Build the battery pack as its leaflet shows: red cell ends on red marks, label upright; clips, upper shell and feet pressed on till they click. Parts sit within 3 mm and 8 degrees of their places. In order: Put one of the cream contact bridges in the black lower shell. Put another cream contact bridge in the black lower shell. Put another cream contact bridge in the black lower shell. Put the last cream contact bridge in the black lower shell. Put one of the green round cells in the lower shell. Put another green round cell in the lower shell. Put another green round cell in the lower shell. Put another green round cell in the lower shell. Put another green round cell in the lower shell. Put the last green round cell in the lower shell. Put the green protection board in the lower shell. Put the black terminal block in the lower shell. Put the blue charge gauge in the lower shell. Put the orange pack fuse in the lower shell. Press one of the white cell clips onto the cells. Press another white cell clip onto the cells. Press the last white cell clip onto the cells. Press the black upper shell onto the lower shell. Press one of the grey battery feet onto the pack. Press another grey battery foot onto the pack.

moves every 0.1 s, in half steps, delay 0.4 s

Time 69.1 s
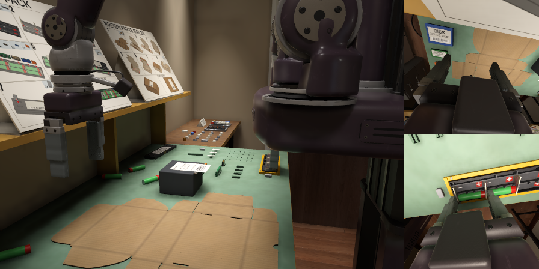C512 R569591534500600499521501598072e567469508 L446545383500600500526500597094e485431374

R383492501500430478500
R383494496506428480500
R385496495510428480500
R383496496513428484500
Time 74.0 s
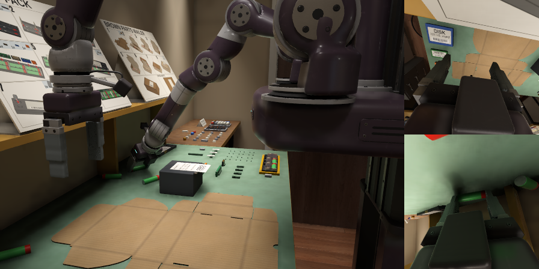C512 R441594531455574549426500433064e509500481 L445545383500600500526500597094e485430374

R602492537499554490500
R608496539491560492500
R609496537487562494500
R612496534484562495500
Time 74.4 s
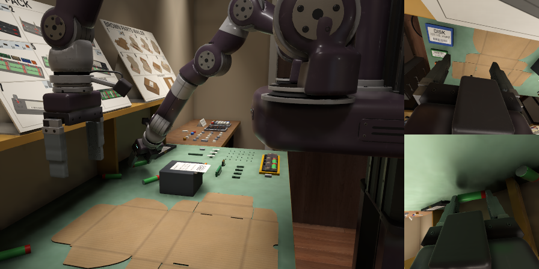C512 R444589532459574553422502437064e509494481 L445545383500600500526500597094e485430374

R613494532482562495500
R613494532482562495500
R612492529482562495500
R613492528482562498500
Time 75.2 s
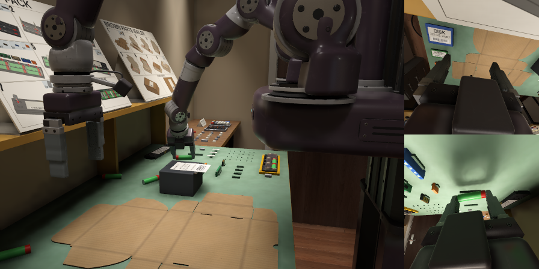C512 R487587547512585551401506514064e511480494 L446545383500600500526500597094e485430374

R614492523485562509500
R614492523485560512500
R614494523489558514500
R613496520492558516500
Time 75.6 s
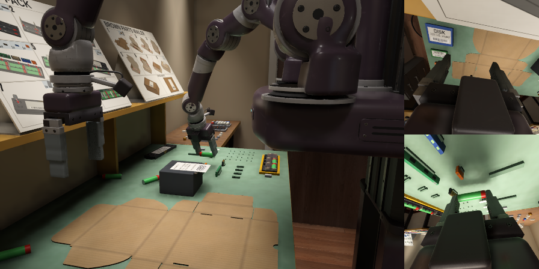C512 R510586553528591530416508553064e519475506 L446545383500600500526500597094e485430374

R613498520495560518500
R613496520497558519500
R612498518500558519500
R611496519504556519500
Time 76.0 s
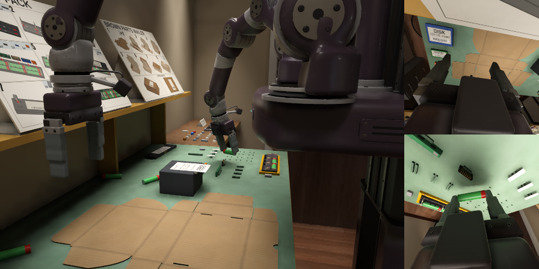C512 R533585558528596508445510583064e533473517 L446545383500600500526500597094e485430374

R607500519507554519500
R601502517511550516500
R578508512510538511500
R550512508507524507500
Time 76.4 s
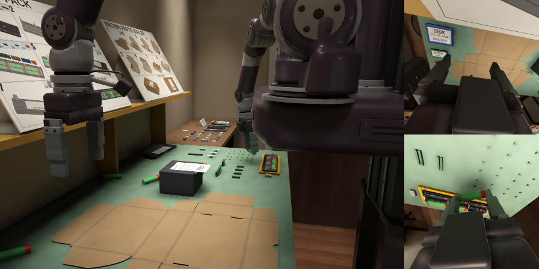C512 R556585562515599495484507598064e553472524 L446545383500600500526500597094e485430374

R524512503505512503500
hold
hold
hold
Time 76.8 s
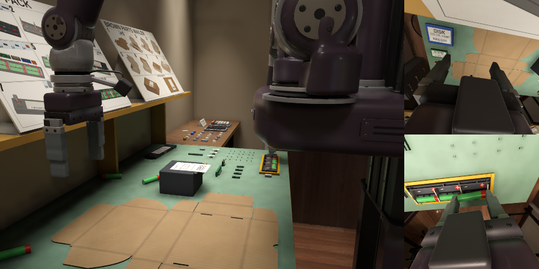C512 R576586566501600498518502598064e570473525 L446545383500600500526500597094e485430374

hold
hold
hold
R499496497
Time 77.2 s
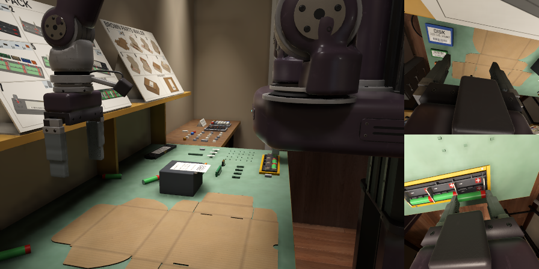C512 R579588567500600500524500597064e573475525 L446545383500600500526500597094e485430374

hold
hold
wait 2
R499502497
R499504497
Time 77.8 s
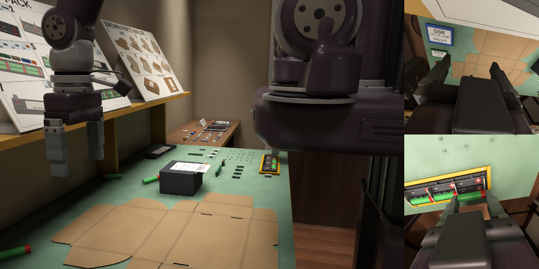C512 R578588567500600500523500597064e573475525 L446545383500600500526500597094e485430374

R499506497
R501506498
R501508498
R502506497
R500506496
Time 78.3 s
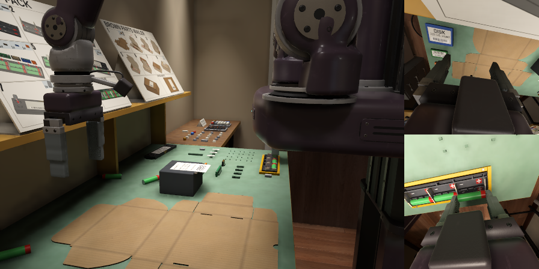C512 R578589567500600500523500597064e573475525 L446545383500600500526500597094e485430374

R499504497
R501502498
hold
hold
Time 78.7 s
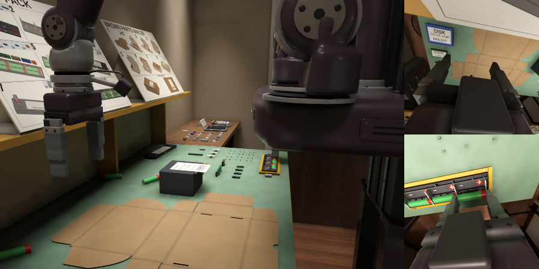C512 R578590567500600500523500597064e573477526 L446545383500600500526500597094e485430374

R501498498500500500510
R499498497500500500508
hold
hold
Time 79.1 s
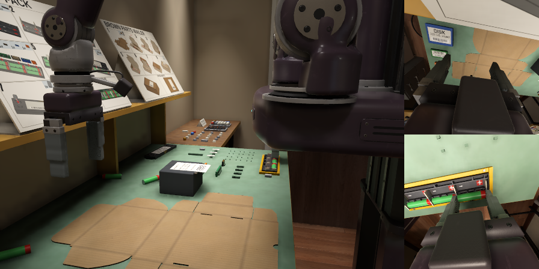C512 R578591567500600500523500597064e573478526 L446545383500600500526500597094e485430374

L501498498500500500496
R501490498 L501502498501514503500
R501480498 L502506497502534508500
R501476498 L503512495500556514500
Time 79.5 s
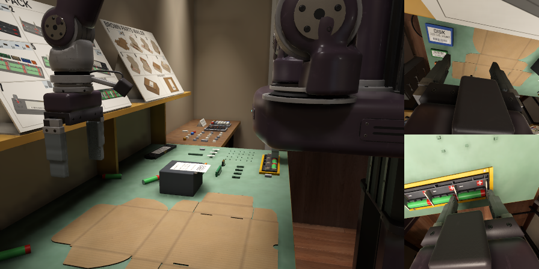C512 R578591567500600500523500597072e573478526 L446545383500600500526500597094e485430374

R501478498 L503518495499576521500
R502486497 L502522497495586526500
L502524497493588529500
L499524497489584528500
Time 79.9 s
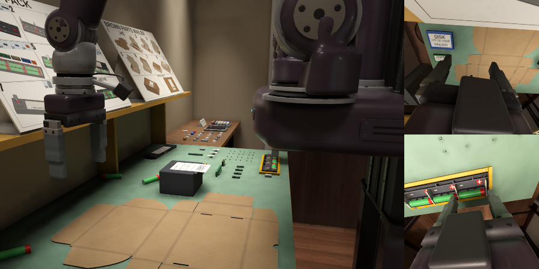C512 R578589567500600500523500597072e572476525 L446546383496600501541501591090e485430374

L496524495487578527500
L491524496485576526500
L486528496484578528500
L481530497484582528500
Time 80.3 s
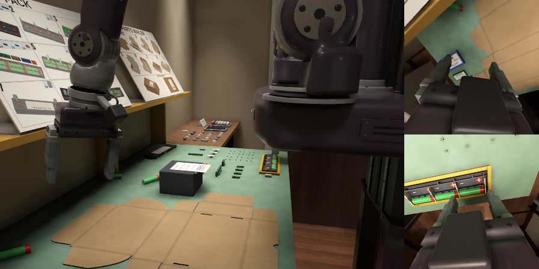C512 R578587566500600500523500597072e572474525 L446551383479598504584516551090e486431374

L474534500487584527500
L468536501490584530500
L463540502498582532500
L457544503505578537500
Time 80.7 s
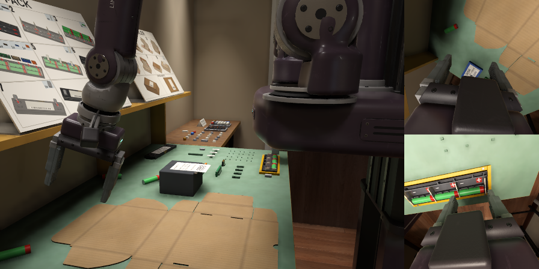C512 R578587566500600500523500597072e572474525 L443557383464593510593536496090e486436373

L452548505510574540500
L453546503510572544500
L456542502506570547500
L457536501500568548500
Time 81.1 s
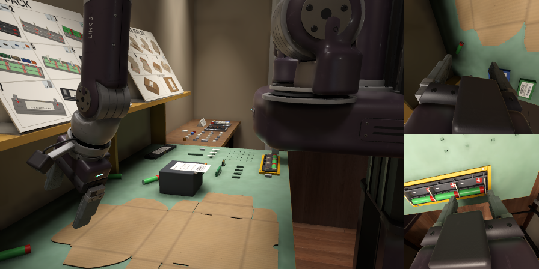C512 R578587566500600500523500597072e572474525 L436565384456585529564552444090e479446367

L457530501494566551500
L460528500488564552500
L461524498483564556500
L460524496479562558500
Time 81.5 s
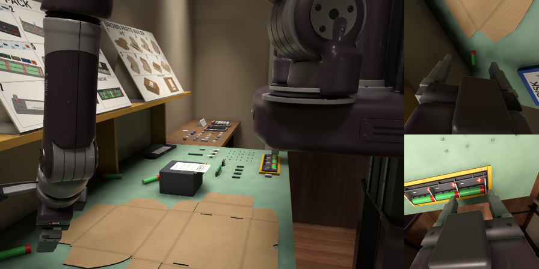C512 R578587566500600500523500597072e573474525 L426574385455569557509567426090e471465355

L459522497478558560500
L459522497480554561500
L461520498480550561500
Re500498500 L466520502483542553500e540586512
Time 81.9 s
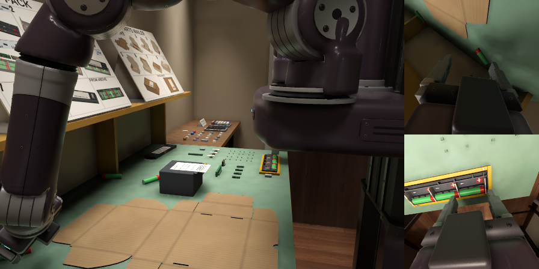C512 R578587566500600500523500597072e573474525 L418580386462559571450551430090e468481349

L472518510487526535500
L483514515493512519500
R502496501 L489508510
hold
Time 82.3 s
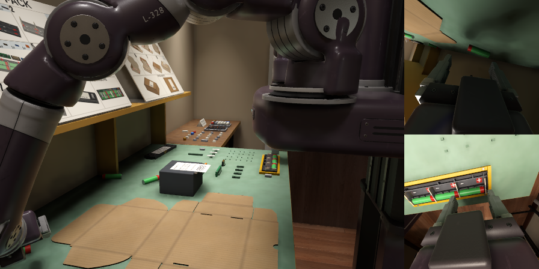C512 R578587566500600500523500597072e573474525 L410585387467555576413513453090e467493348

hold
hold
hold
hold
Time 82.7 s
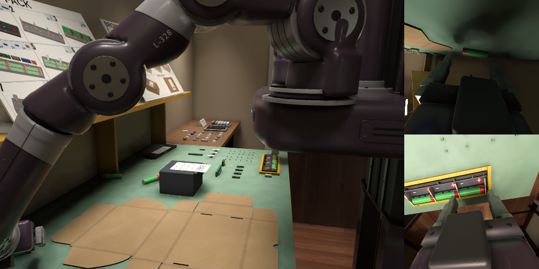C512 R578587567500600500523500597072e573474525 L407587389467555577408500461090e471504351

L500500496
hold
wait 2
L500500496500488500500
L499506494500476500500
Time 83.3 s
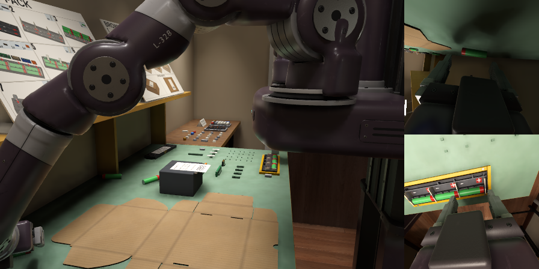C512 R578587567500600500523500597072e572474525 L407587389467555577408500460090e471504351

L496512502500476500500
L491516513500486500496
L486520522500494500500
L486518522
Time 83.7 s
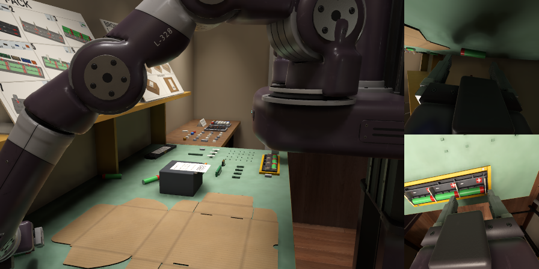C512 R578587567500600500523500597072e572474525 L406588388462555575411500455090e472504351

L491510513
L498502503502500501460
L502498497502500501460
L504500498500500500490
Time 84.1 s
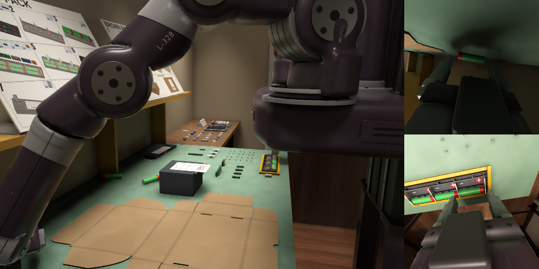C512 R578587567500600500523500597072e572474525 L404592392456555571415500447086e473506354

L501500498500500500490
L501500498500500500490
hold
hold
